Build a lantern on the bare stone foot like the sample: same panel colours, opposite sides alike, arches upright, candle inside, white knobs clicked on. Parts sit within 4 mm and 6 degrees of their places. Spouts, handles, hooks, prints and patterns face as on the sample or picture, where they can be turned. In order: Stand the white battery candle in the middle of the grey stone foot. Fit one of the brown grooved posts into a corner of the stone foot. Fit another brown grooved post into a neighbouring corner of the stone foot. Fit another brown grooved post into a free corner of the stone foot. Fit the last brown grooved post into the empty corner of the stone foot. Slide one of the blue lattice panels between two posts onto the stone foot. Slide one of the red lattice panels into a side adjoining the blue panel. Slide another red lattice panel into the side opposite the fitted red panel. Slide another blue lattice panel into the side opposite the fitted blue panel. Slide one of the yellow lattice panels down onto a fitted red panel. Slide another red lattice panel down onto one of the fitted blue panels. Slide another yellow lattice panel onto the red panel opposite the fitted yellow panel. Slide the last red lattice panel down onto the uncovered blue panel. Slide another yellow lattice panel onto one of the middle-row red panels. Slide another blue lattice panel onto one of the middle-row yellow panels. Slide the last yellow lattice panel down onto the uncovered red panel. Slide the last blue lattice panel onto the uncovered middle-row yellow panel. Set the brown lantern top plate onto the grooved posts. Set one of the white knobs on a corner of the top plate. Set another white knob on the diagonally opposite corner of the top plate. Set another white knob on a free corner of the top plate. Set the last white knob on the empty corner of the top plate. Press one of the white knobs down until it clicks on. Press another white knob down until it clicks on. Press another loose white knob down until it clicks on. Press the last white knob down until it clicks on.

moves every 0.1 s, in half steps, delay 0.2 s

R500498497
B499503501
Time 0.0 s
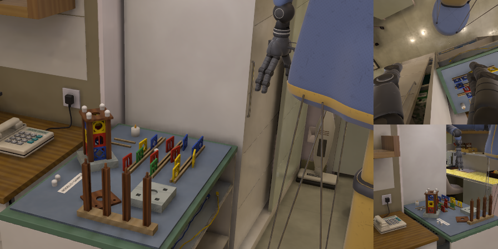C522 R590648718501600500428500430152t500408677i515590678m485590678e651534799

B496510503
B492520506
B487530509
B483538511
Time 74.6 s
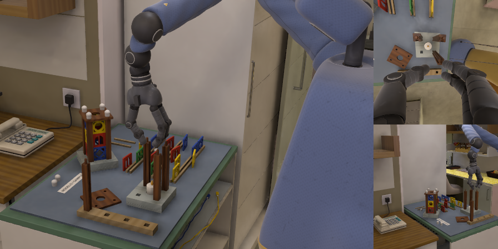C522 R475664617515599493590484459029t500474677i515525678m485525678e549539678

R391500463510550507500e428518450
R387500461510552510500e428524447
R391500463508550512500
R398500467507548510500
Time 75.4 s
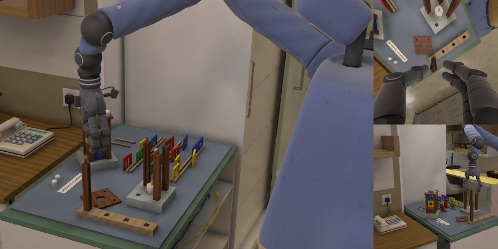C522 R435663605504600499549497413031t500473677i515526678m485526678e523547657

R497512497500502503500
R500504497
hold
hold
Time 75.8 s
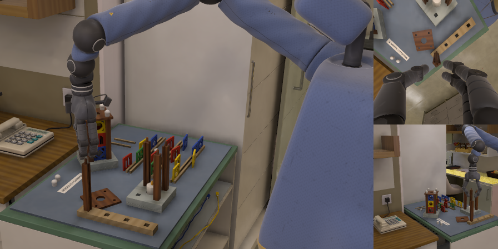C522 R428667603500600500539500408031t500473677i515526678m485526678e520551656

hold
R501506499500504500500
R503518500500506500500
R501532499500506500500e489520500
R500542497
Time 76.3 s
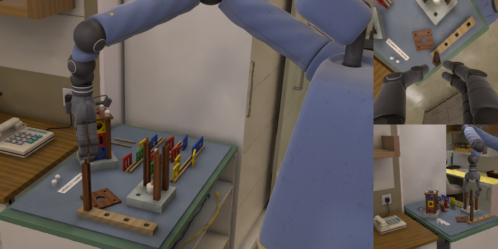C522 R428668603500600500538500407031t500473677i515526678m485526678e520551656

R500548497
R501548499
R501536499
R501522499
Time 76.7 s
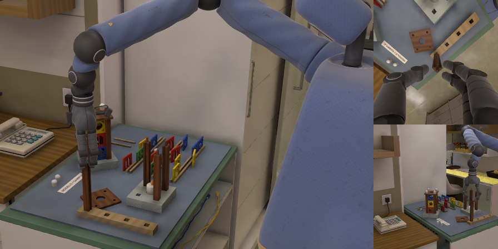C522 R428677603500600500535500406031t500473677i515526678m485526678e518556657

R502510496
R502504496
hold
hold
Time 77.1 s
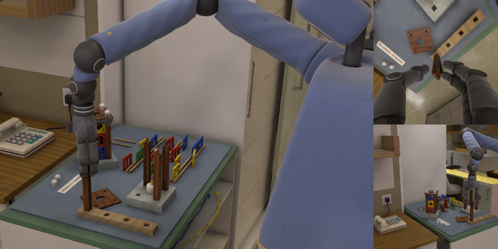C522 R428683603500600500535500406031t500473677i515526678m485526678e517560658

hold
R500498500t500509500i500492500m500492500
R500498500501502499500t500503499i500498500m500499500
Rt500512496i500491498m500492498
Rt500505500i500495500m500496500
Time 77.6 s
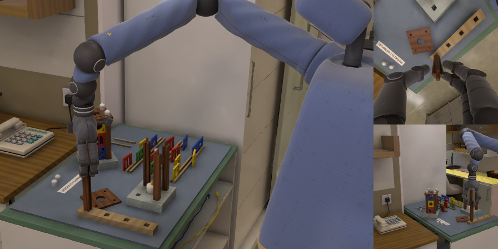C522 R428683604500600500535500406024t500477677i515523678m485523678e517560658

Rt500502501
Rt500495502i500502501m500502501
Rt500508497i500494498m500495498
Rt500520491i500484494m500485494
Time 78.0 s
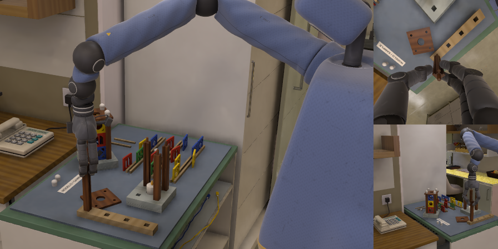C522 R428683604500600500535500406015t500481676i515518678m485519678e516560657

Rt500527487i500479491m500479492
Rt500523489
Rt500522490i500483493m500482493
R500494497t500520490i500484493
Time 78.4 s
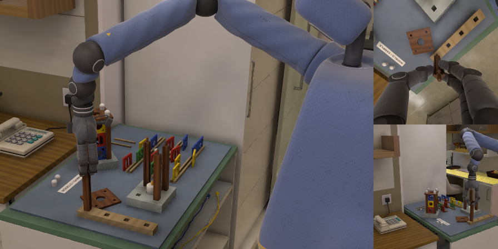C522 R428683604500600500535500406009t500484675i515515677m485517677e516560657

R500484497t500519491i500485494m500483494
R501470499
R504446499t500518492m500484494
R514428503i500486495e523458504
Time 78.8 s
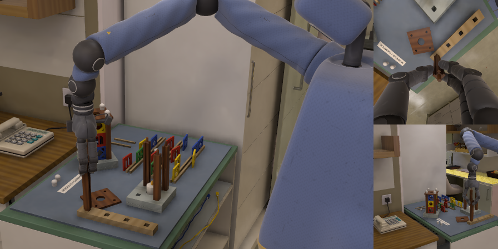C522 R428682604500600500535500406009t500485675i515515677m485517677e517560657

R546436520500498500500t500517493e543458528
R579460538500496500500i500487495m500485494e563470556
R600490554500496500500t500516493e574488576
R604510556499496499500i500488495e575498577
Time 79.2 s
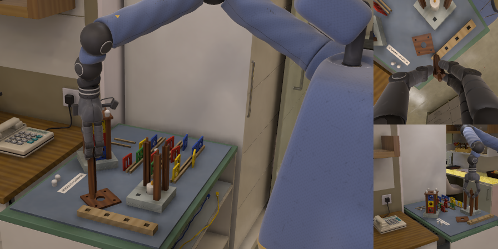C522 R435669607500600500535500406009t500484675i515515677m485517677e523551660

R593518550500496497500t500515493m500486494e566506567
R577516538m500486495e553510554
R552510523500498497500t500514494i500489496m500487495e537508537
R532504514
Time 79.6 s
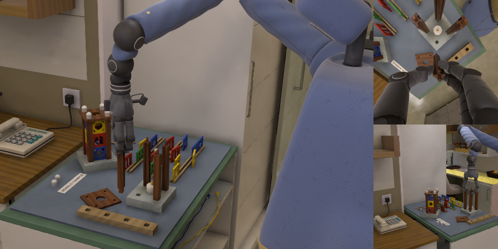C522 R455671619499600500538500408009t500484675i515515677m485517677e539549676

R515500505
hold
hold
R500498497
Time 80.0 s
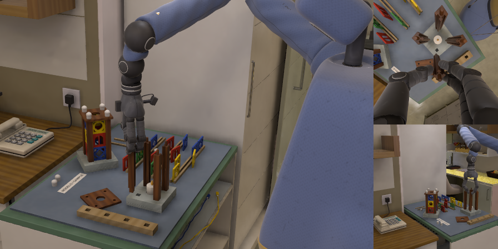C522 R461673622500600500539500408010t500484675i515515677m485517677e545550681

Rt500513494
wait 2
R506500500500502500500
R514502503499506501500
R522506509497512500500
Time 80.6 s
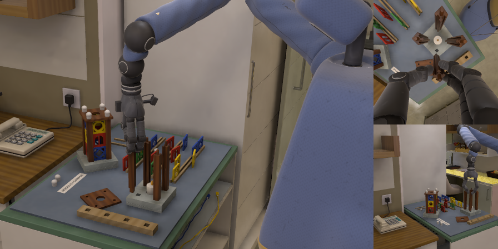C522 R462673622501600500539500408010t500484675i515515677m485517677e545550681

R527506511496516498500
R524506508497514500500
R515504505497510500500
R507500502499506499500
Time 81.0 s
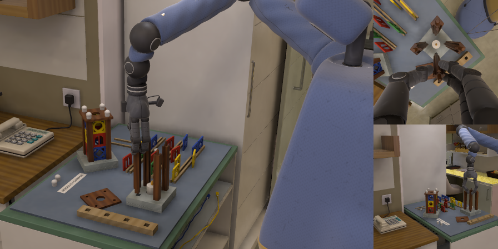C522 R466674624501600497530497405010t500484675i515515677m485517677e549552686

hold
R502498496
hold
hold
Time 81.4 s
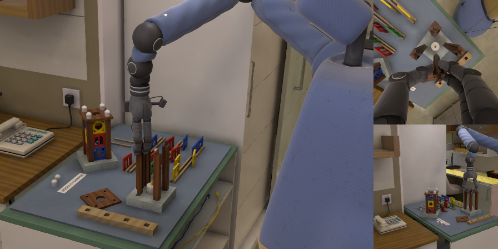C522 R468675625501600496527496404010t500484675i515515677m485517677e551554688

hold
R494500497
R490502495
R492502494
R497502497
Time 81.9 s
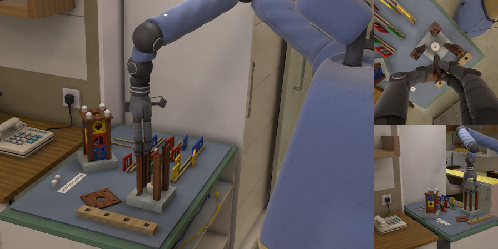C522 R468675625501600496527496404010t500484675i515515677m485517677e551554687

R500502497
R501502499
R500504497
R500504497
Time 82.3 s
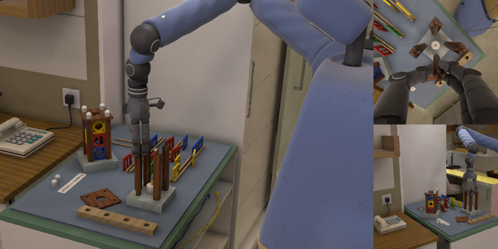C522 R466676624501600497527496404010t500484675i515515677m485517677e549555687

hold
hold
R500508497
R500512497
hold
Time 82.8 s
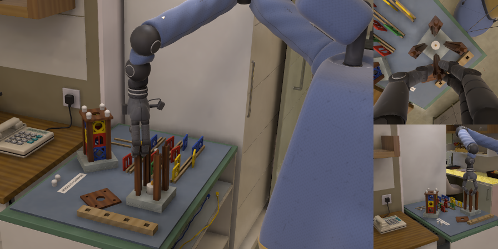C522 R466677624501600496527496404010t500484675i515515677m485517677e549555687

R503508497t500515494i500488495m500486495
Rt500516493m500485494
hold
Rt500512495i500491497m500489496
R502502496t500504499i500497499m500496499
R502498496t500499500i500501500m500501500
Rt500498500i500502500m500502500
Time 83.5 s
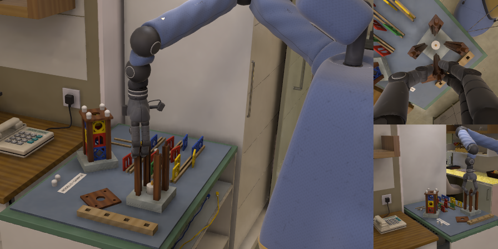C522 R466678624501600496527496404010t500484675i515515677m485517677e549556687

R503498497t500497500i500503500m500503500
R503488497e504490499
R500474497m500502500
R499454496
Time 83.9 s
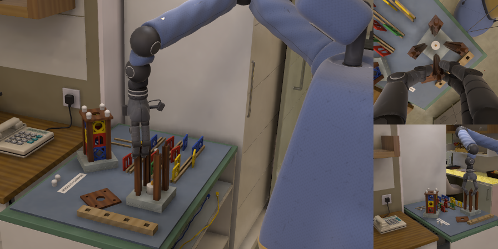C522 R467678625501600496527496404016t500481675i515517677m485520677e549556687

R502446496t500499500i500502500
R500454497500492500500t500498500i500503500
R497472497500480497500t500498501m500500501
R493488496497462494500t500498501i500502501m500501501
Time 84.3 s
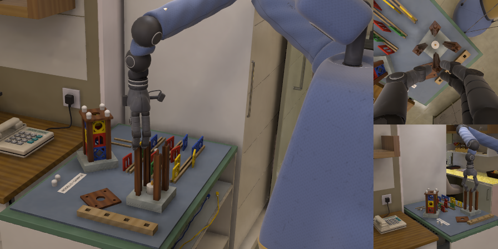C522 R467670624501600496527496404018t500480676i515519677m485521677e551551686

R489498497496444493500t500498501e480484475
R487502498495428491500
R487500495493420490500i500501500
R489500497492426491500
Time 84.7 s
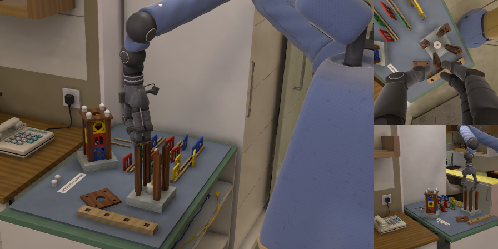C522 R465667624505600495551493414022t500477676i515522678m485522678e550547683

R490500498492440494500
R496506498493460496500e481494480
R497512497496476498500
R497520497
